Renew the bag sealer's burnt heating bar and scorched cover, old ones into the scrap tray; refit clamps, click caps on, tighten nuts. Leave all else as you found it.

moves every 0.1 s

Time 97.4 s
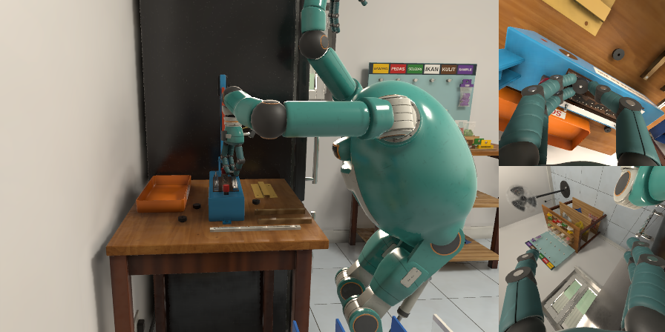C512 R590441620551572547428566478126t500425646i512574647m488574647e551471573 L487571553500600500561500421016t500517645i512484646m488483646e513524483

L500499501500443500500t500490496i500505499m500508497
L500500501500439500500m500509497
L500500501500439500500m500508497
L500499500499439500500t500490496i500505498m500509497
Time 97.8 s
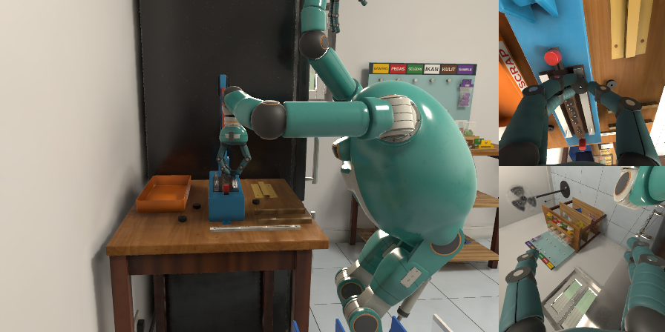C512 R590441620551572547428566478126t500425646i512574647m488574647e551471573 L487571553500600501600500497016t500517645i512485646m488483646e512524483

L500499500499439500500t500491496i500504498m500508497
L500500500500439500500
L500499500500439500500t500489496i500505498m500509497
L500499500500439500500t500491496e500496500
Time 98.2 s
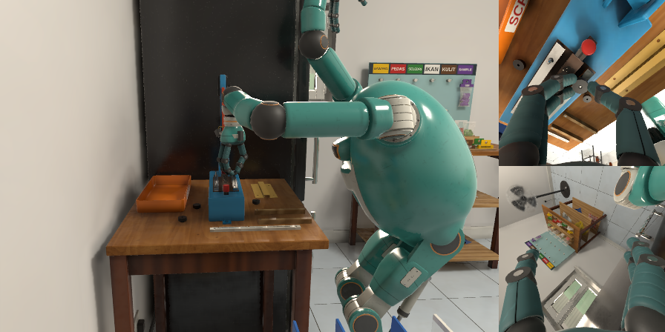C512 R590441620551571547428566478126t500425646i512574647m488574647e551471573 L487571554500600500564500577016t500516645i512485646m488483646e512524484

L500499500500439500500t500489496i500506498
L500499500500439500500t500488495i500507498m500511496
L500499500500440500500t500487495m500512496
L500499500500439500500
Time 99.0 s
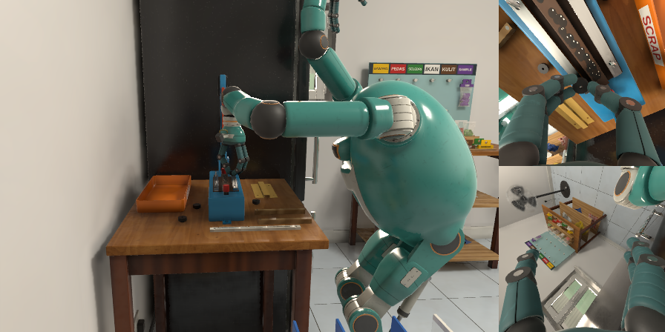C512 R590441620551571547428566478126t500425646i512574647m488574647e551471573 L486571553500600500411500545015t500516645i512485645m488483646e512524484

L501499500500439500500
L501499500500439500500
L501499501500439500500
L501499501500439500500
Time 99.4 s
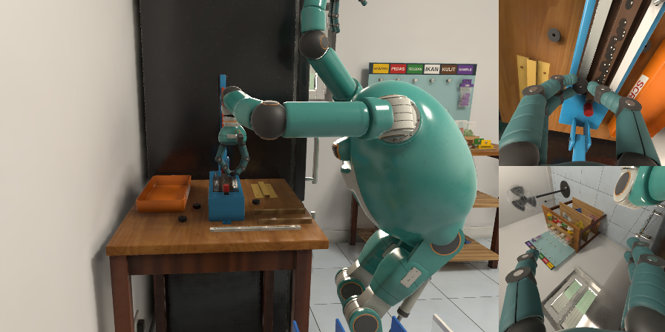C512 R590441620551571547428566478126t500425646i512574647m488574647e551471573 L486571553500600500409500458015t500516645i512485645m488483646e512524484

L501499501500439500500
L501499501500439500500t500488495i500507498
L501499501500440500500t500494498i500503499m500505498e500497499
L501499501500441500500t500501500i500499500m500499500
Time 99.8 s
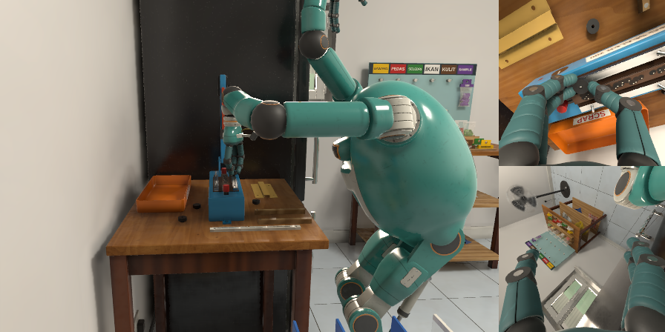C512 R590441620551571547428566478126t500425646i512574647m488574647e551471573 L487571553500600500476500403016t500517645i512485646m488483646e512524483

L500499501500457500500t500502500i500498500m500498500
L500499501500481500500t500503500i500497500m500497500
L500500500t500503500i500496500m500496500
Lm500497500
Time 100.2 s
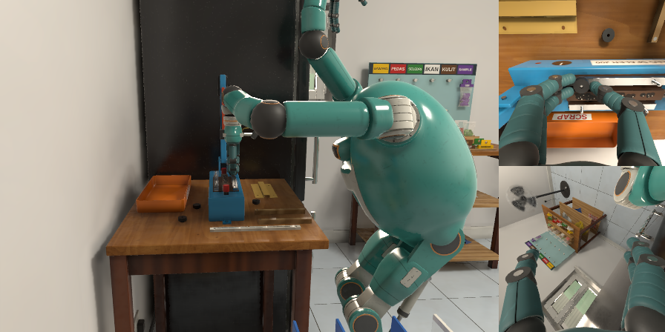C512 R590441620551572547428566478126t500425646i512574647m488574647e551471573 L487571553500600500504500400023t500521645i512482646m488480646e512524484

hold
Lt500501500i500498501
L500500500500507500500t500501500i500498501
L499500500500528500500t500501500
L499500500500547500500t500501500i500498500
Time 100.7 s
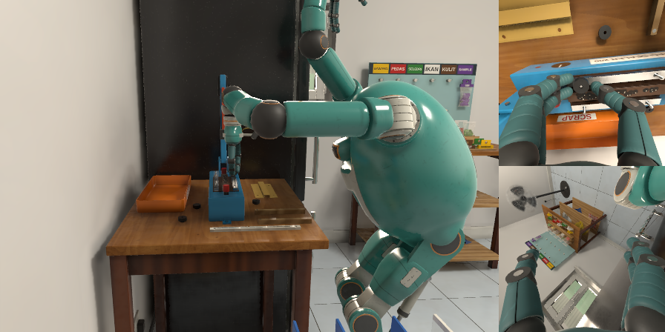C512 R590441620551571547428566478126t500425646i512574647m488574647e551471573 L487571553500600500486500401026t500522646i512479647m488479646e512524484

L499500500500556500500m500499500
L500500501500557500500
L500500501500557500500
L500500501501557500500
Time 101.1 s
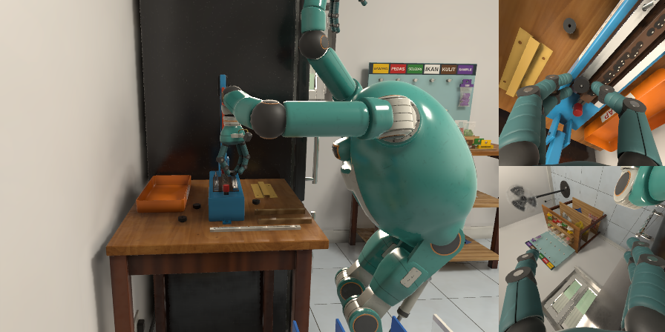C512 R590441620551571547428566478126t500425646i512574647m488574647e551471573 L486571553500600500417500444028t500523646i512478646m488478646e512524484

L499500501501558500500
L500500500500557500500
L500500501500557500500
L500500501500557500500t500495500i500504500m500504500
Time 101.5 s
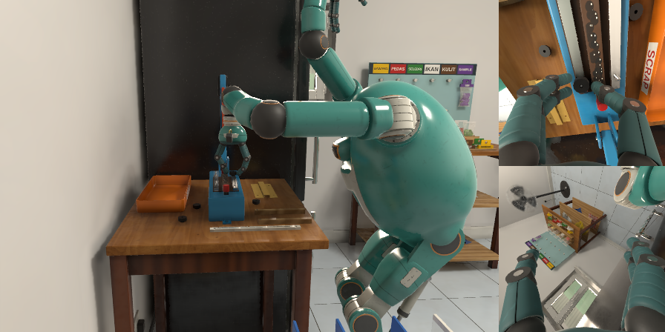C512 R590441620551571547428566478126t500425646i512574647m488574647e551471573 L486571553500600500403500525028t500523646i512478646m488478646e512524484

L500500501500558500500
L501500500500551500500t500495500i500504500m500504500
L500500500500529500500t500496500i500505500m500504500
L500500500t500499500m500504500
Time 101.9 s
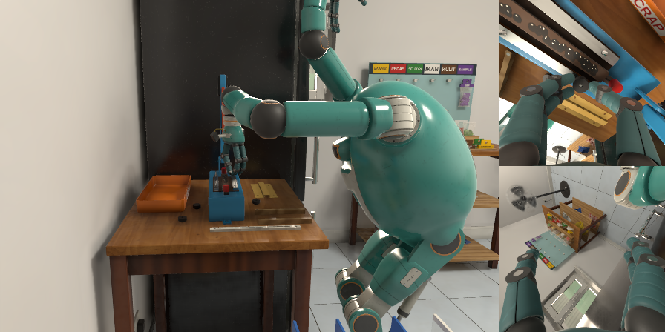C512 R590441620551571547428566478126t500425646i512574647m488574647e551471573 L486571554500600500440500580019t500518646i512482646m488482646e512524484

L500500500500501500500t500497499i500501500m500501500
Lt500491496i500505498m500505498
Lt500485494i500509497m500509497
L500500500500493500500t500485493i500510496m500510496
L500499500500472500500t500485494i500510496m500510496
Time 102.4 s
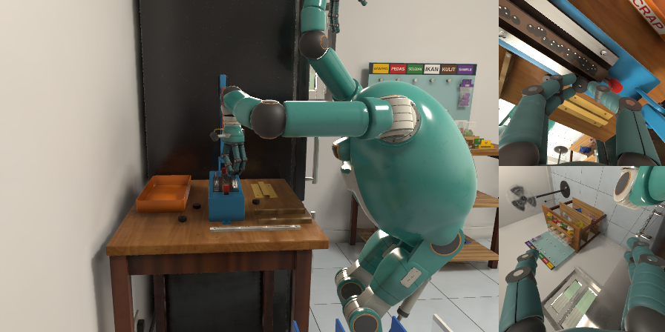C512 R590441620551571547428566478126t500425646i512574647m488574647e551471573 L486571554500600500438500578016t500516645i512484646m488483646e512524484

L500499499500452500500i500510496m500511496
L501498499500444500500
L501498499500443500500
L501498499500443500500
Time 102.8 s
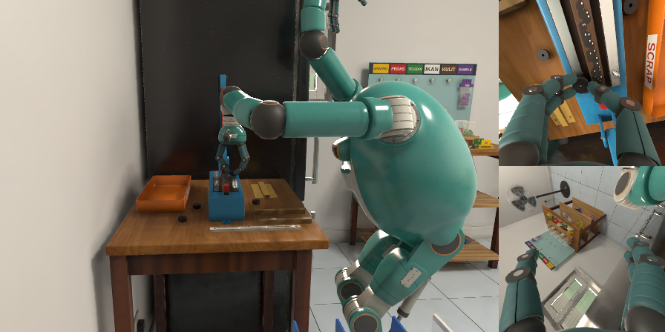C512 R590441620551571547428566478126t500425646i512574647m488574647e551471573 L486571553500600500401500514015t500516645i512485646m488484646e512524484

L501498500500442500500
L501498500500443500500
L501497500500443500500
L501497500500442500500e500495500
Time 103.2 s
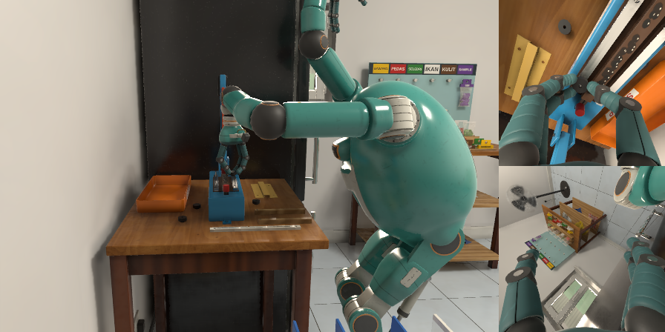C512 R590441620551571547428566478126t500425646i512574647m488574647e551471573 L486571553500600501418500443015t500516645i512485646m488484646e512524483

L502497500500442500500
L502497501500443500500
L501497500500450500500
L501499500500471500500
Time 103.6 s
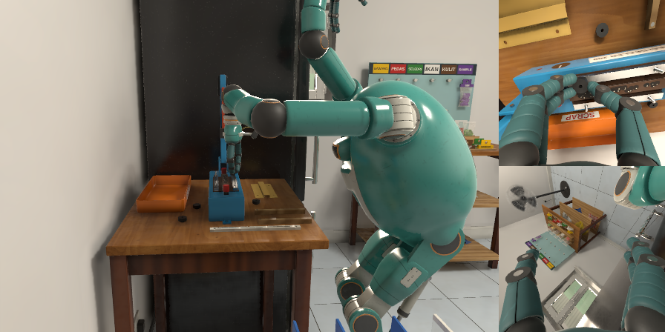C512 R590441620551571547428566478126t500425646i512574647m488574647e551471573 L487570553500600500495500400015t500516645i512485646m488484646e512523483

L500500500500490500500
hold
hold
L500492501500502500500
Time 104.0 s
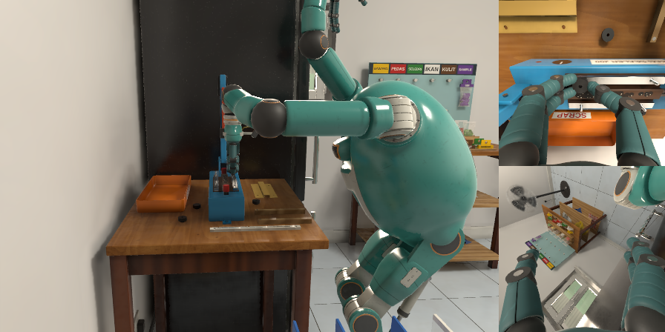C512 R590441620551571547428566478126t500425646i512574647m488574647e551471573 L487570553500600500504500400015t500516645i512485646m488484646e513523483

L499484498500506500500
L494481486500516500500
L487484471499527500500
L480490458500533500500
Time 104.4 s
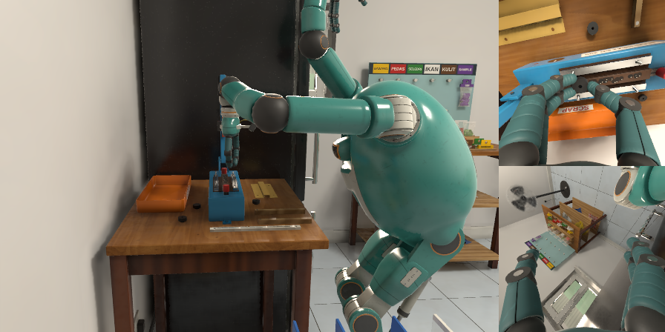C512 R590441620551572547428566478126t500425646i512574647m488574647e551471573 L484563547500600500481500402015t500516645i512485646m488484646e513519479

L477497449500534499500
L476501446500535499500
L475500446500536500500
L475500446500535500500
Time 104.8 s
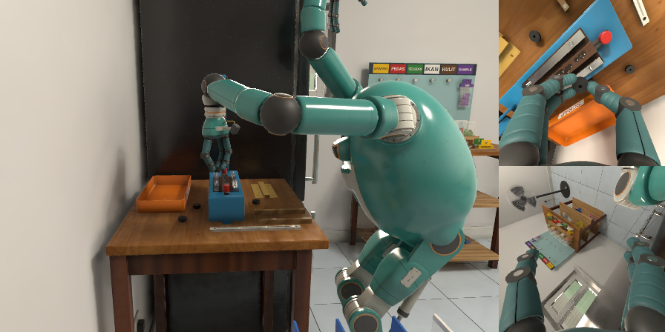C512 R590441620551572547428566478126t500425646i512574647m488574647e551471573 L474562524500600501435501424015t500516645i512485646m488484646e518519466

L475500446499535500500
L475500446499536500500
L475501447500536501500
L476505448500538501500
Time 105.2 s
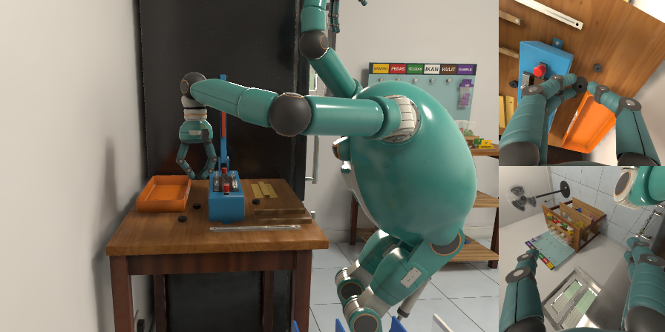C512 R590441620551572547428566478126t500425646i512574647m488574647e551471573 L463562501500600500406501466015t500516645i512485646m488484646e522519458

L478513452500540500500
L486532469500539500500
L494548486500538500500
L499553497499535501500
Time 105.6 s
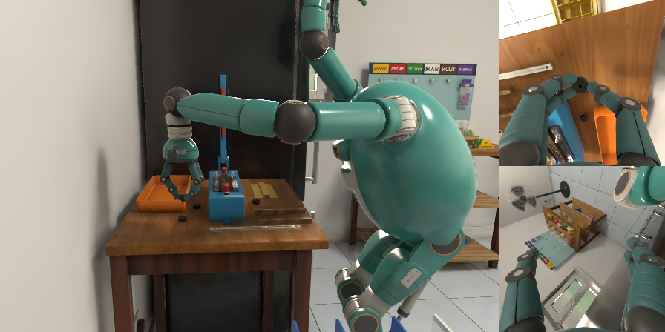C512 R590441620551572547428566478126t500425646i512574647m488574647e551471573 L457575487501600501402501522015t500516645i512485646m488484646e524524455

L500547500500529501500
L500535501500519500500
L500523501500510500500t500489496i500507498m500508497
L500512501t500496499i500502499m500503499
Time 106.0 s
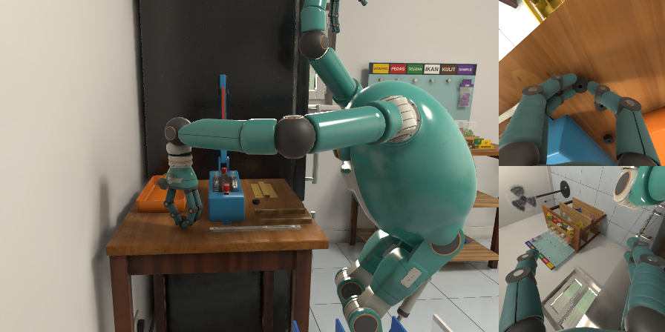C512 R590441620551572547428566478126t500425646i512574647m488574647e551471573 L457591487500600500414500551015t500516645i512485646m488484646e524531456

L500504500t500501500i500499500m500499500
Lt500502500i500498500m500498500
L500501500500500500500t500503500i500497500m500497500
Lt500504500i500496500m500496500
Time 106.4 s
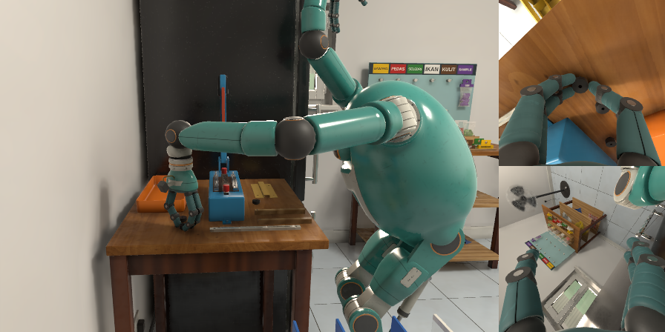C512 R590441620551572547428566478126t500425646i512574647m488574647e551471573 L457592487500600500414500551020t500518645i512482646m488482646e524531455

Lt500506500i500495500m500495500
Lm500497500
Lt500504500
Lt500501500
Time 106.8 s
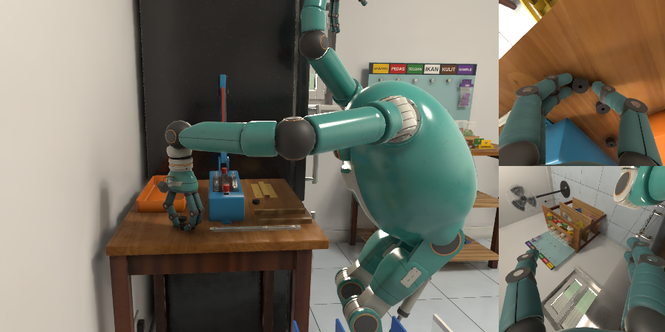C512 R590441620551571547428566478126t500425646i512574647m488574647e551471573 L457592487500600500414500551030t500524645i512477646m488478646e524531455

hold
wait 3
L500483500500497500500
L500464500500494499500
L499448500500492499500
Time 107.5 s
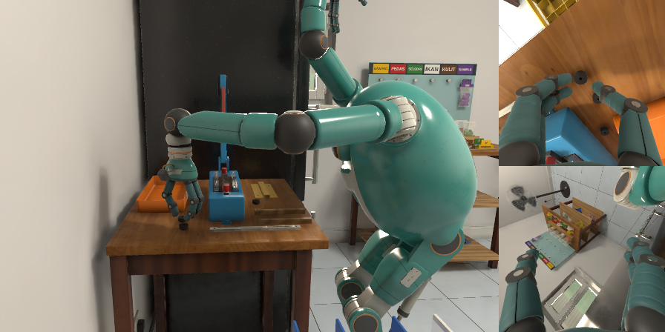C512 R590441620551571547428566478126t500425646i512574647m488574647e551471573 L457581487501600500411501546030t500524645i512477646m488478646e524528455

L501444503500490498500t500498500i500502500m500501500
L505452519500489498500t500496499m500502500
L510466538500488498500t500498500
L514483552499488498500t500496499i500503500m500503500
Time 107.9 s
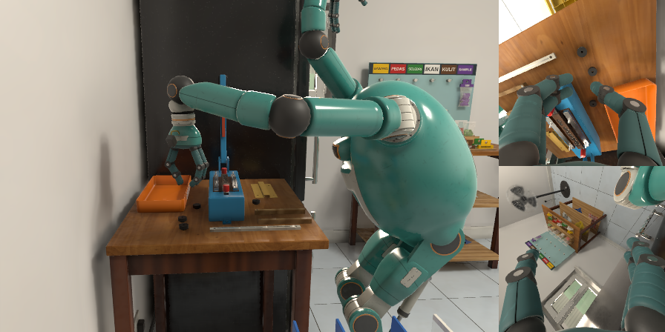C512 R590441620551571547428566478126t500425646i512574647m488574647e551471573 L460563498503600501405503531025t500521645i512479646m488479646e522520459

L516494558499489499500t500501500i500499500m500499500
L517499561500490499500t500501501i500500501m500500501
L517499561500490498500
L517499561500489498500
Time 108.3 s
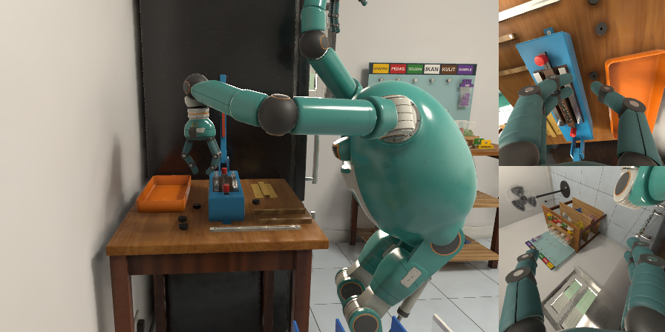C512 R590441620551571547428566478126t500425646i512574647m488574647e551471573 L467562524505600500401505516026t500522646i512479647m488479647e516520470

L517500561500489498500
L517500560500490498500e490496538
L516499559500490499500e492488539
L515499556500490499500e495488538
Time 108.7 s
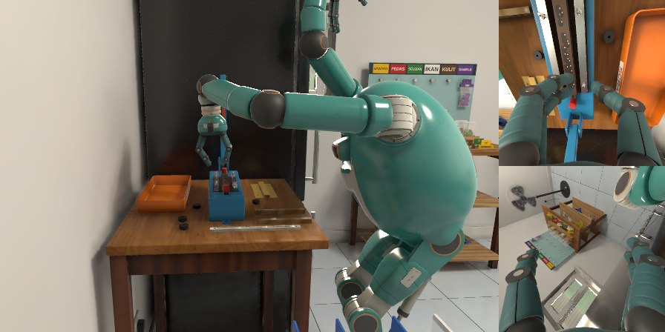C512 R590441620551571547428566478126t500425646i512574647m488574647e551471573 L474562550507600501400507500026t500522646i512479647m488479647e512518487

L514499550500491499500
L510499536500493499500
L507500523500496499500
L504500512500498500500
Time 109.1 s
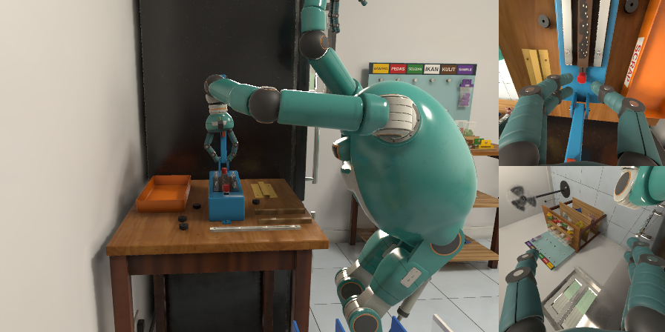C512 R590441620551572547428566478126t500425646i512574647m488574647e551471573 L478562564509600501401509491026t500522646i512479647m488479647e511516499

L501500505
hold
L500500500
hold
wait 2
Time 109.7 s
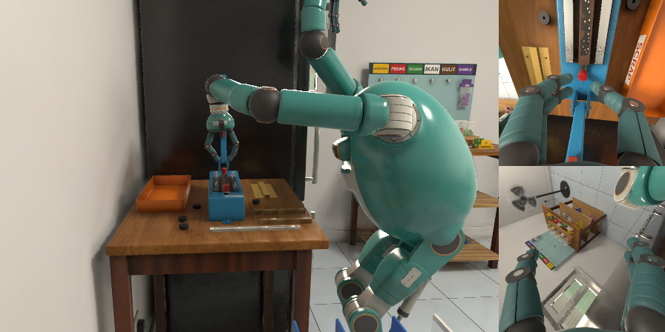C512 R590441620551571547428566478126t500425646i512574647m488574647e551471573 L478562564508600501401508491026t500522646i512479647m488479647e511516501

L500512500
L500524500t500495500i500505500m500505500
L500526500500500499500t500494500i500506500m500506500
L500519499t500494500i500506500m500506500
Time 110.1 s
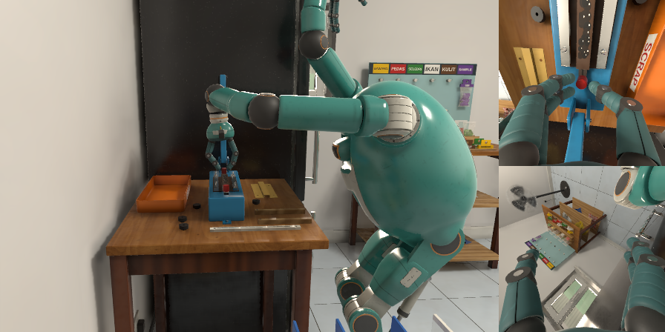C512 R590441620551571547428566478126t500425646i512574647m488574647e551471573 L478570564509600501401509491018t500518646i512483647m488483647e511520500

L500511500t500494500i500506500m500506500
Lt500494500i500506500m500506500
L501500500t500498499i500502499m500502499
Lt500492496i500506497m500506497
Lt500484491i500511494m500511494
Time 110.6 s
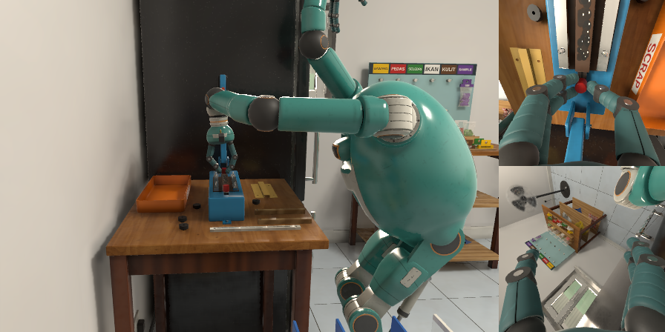C512 R590441620551571547428566478126t500425646i512574647m488574647e551471573 L478572564509600501401509491010t500515646i512488647m488488647e511521500

Lt500479489i500514493m500514493
Li500513494
L501499500m500513495
hold
Lt500481491
Lt500478489i500515494m500516493
Lt500475487i500517493m500518492
L501498500t500475486i500518491m500518491
Lm500518491
hold
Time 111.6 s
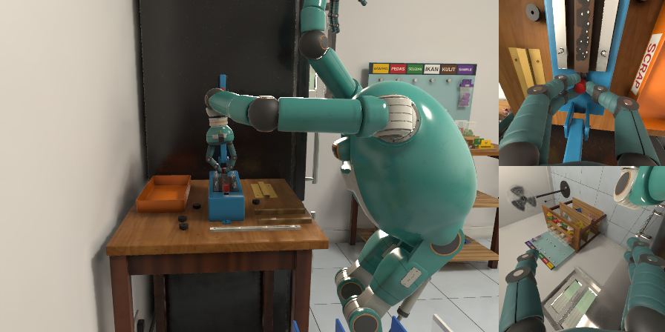C512 R590441620551571547428566478126t500425646i512574647m488574647e551471573 L478573564509600501401509491005t500512644i512490645m488490646e511521500

L501495500
L501492500
L501489500
L501486500
L501485500
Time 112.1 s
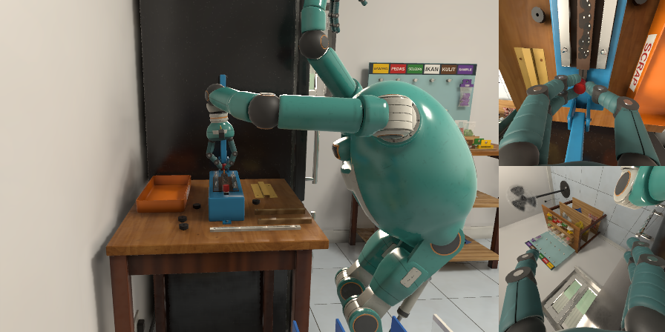C512 R590441620551572547428566478126t500425646i512574647m488574647e551471573 L478568564509600501401509491005t500512644i512491645m488490645e511520500

L500490500
L499494500
hold
hold
hold
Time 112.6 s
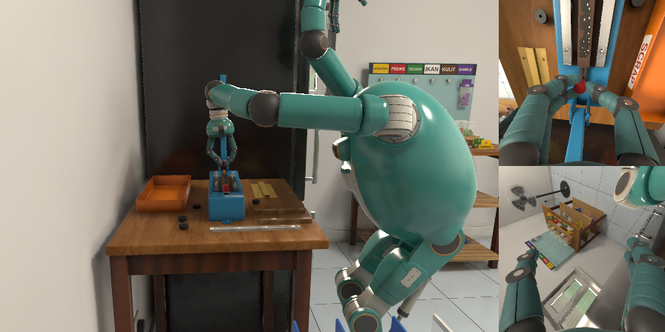C512 R590441620551571547428566478126t500425646i512574647m488574647e551471573 L478566564509600501401509491005t500512644i512491645m488490645e511518500

L493498493501515501500t500479490i500514494m500515493
L485497485502531502500t500482491i500512495m500513494
L479496479503542503500t500484493i500510496m500511495
L477496477503548503500t500485494i500509496m500510496
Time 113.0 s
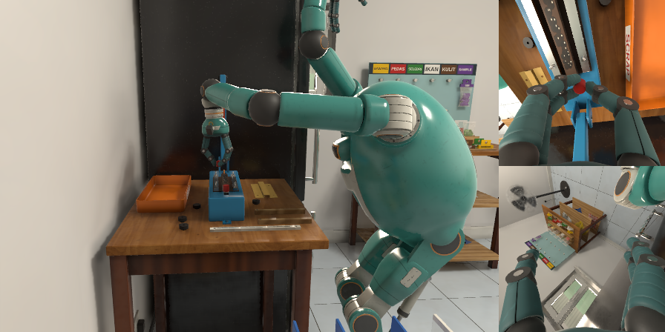C512 R590441620551571547428566478126t500425646i512574647m488574647e551471573 L473565559507600500405506529005t500512644i512490645m488490646e511518498

L476495476503551503500t500487494m500510496
L476496476502552503500t500487494i500508496m500509496
L476504476501551503500i500508497
L478514477501548503500t500488495m500508497
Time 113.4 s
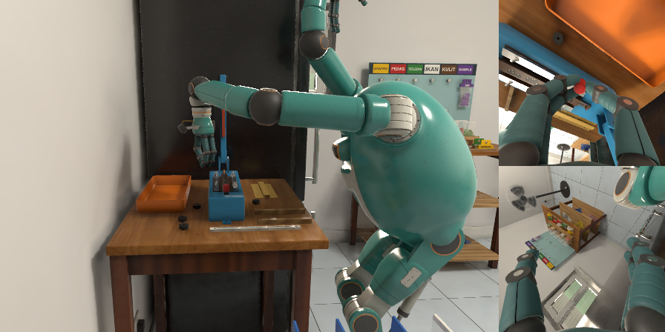C512 R590441620551572547428566478126t500425646i512574647m488574647e551471573 L462564548502600500450501587006t500512645i512489645m488489646e511517494

L486532485500531502500i500508497
L495547494500514501500t500489495
L499550500i500508497
L500543501
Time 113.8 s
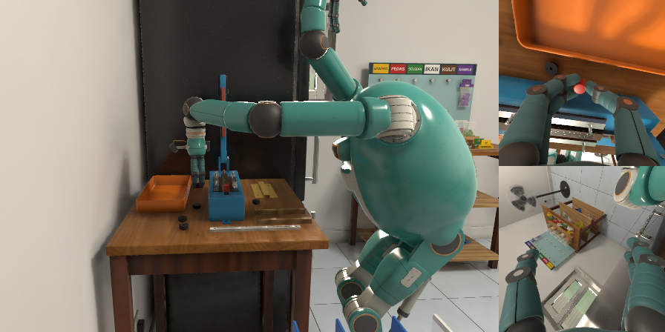C512 R590441620551572547428566478126t500425646i512574647m488574647e551471573 L458582544501600500478500597006t500512645i512489646m488489646e511526492

L501532501
L501522500i500507497m500508497
L500511500t500494497i500503498m500504498
Lt500503500i500495500m500496500
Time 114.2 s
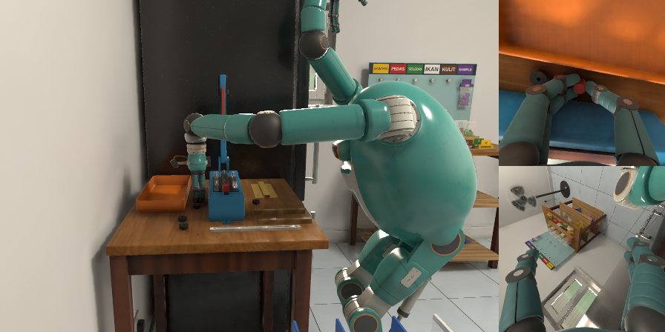C512 R590441620551572547428566478126t500425646i512574647m488574647e551471573 L458592545500600500477500597007t500512645i512489646m488489646e511531492

L500501500t500509501i500490501m500490501
Lt500510501i500490501m500490501
Lt500511501i500491501m500490501
Lt500509501i500496501m500492501
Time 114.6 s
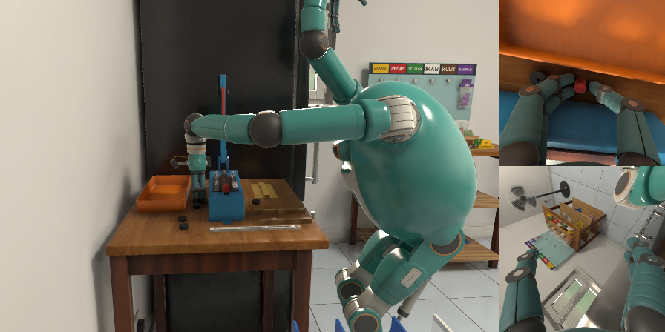C512 R590441620551572547428566478126t500425646i512574647m488574647e551471573 L458592545500600500477500597023t500520645i512480646m488480646e511531492

Lt500507501
hold
Lt500501500i500501500m500499500
Lt500493499i500504499m500505499
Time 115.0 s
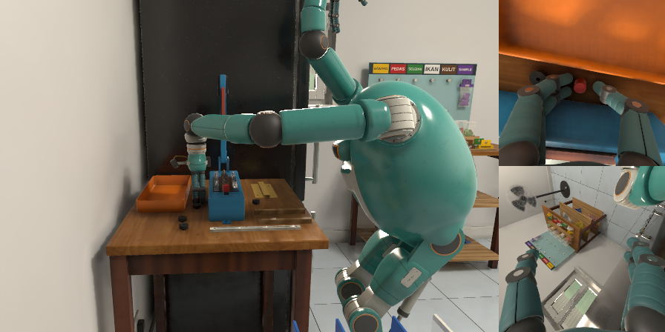C512 R590441620551571547428566478126t500425646i512574647m488574647e551471573 L458592545500600500477500597031t500525645i512479647m488477647e511531492

Lt500488496i500508497m500509497
Lt500486496i500509497m500511497
Lt500502501i500497501m500498501
hold
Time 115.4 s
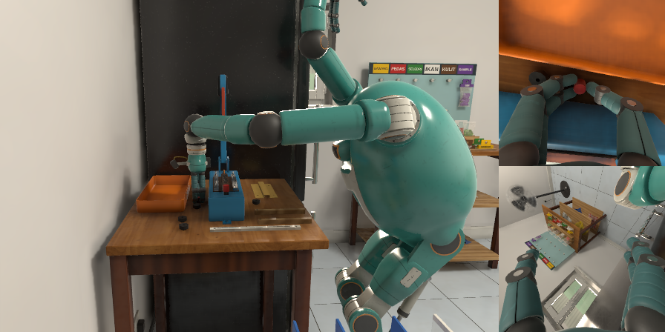C512 R590441620551571547428566478126t500425646i512574647m488574647e551471573 L458592545500600500477500597016t500516643i512484645m488484645e511531492

Lt500509503
Lt500506502i500495501
L500498500i500496501m500497501
L500486500t500504501
